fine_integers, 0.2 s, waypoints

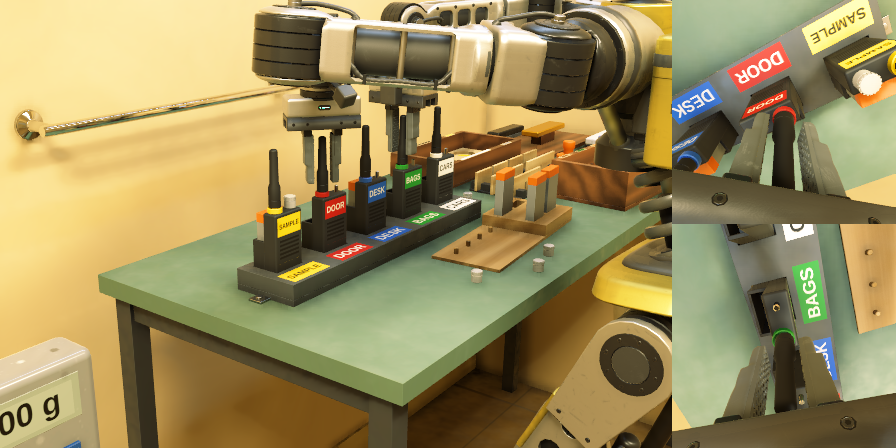R 439 -13 960, 0 -1 -100, -100 -5 0, 27. L 424 206 954, 0 0 -100, 60 80 0, 26. Base. Camera -425 1123 1276, 63 -71 -31, -75 -67 0
43897,-1313,96008,22669,-21612,44,2651,42417,20572,95446,-9899,-29801,55,2650,0,0,0

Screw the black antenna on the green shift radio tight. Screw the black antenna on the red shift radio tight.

43894,-1338,95937,24890,-19018,60,0,42395,20538,95443,-6463,-30734,57,50,2,6,1
